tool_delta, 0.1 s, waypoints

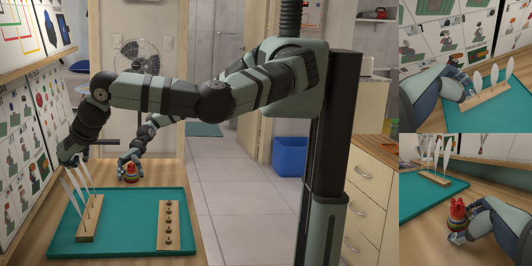R -223 548 1370, 30 69 -65, -91 1 -41, 44, tips 13 0 104, 13 78 105, 6 36 62, -8 34 55. L -288 356 982, 16 75 64, 94 -30 12, 13, tips 13 -28 103, 19 -53 105, 5 -53 104, -8 -33 55. Base. Camera 1364, 1 27 96, 100 -4 0

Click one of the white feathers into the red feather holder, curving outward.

R499500500500500500500t500500500i500499500m500500500r500500500 L468486475499511488494t500501500i500499500m500500501r500500501 B500500500
